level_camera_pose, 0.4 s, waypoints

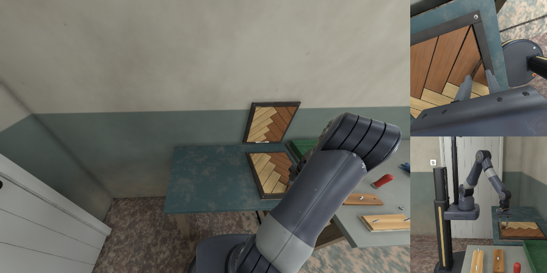R 455 671 366, 0 100 0, 4 0 -100, 34. Base. Camera 733, 0 66 75, 100 0 0
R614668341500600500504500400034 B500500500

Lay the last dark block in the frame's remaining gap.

R614669341500600500504500400021
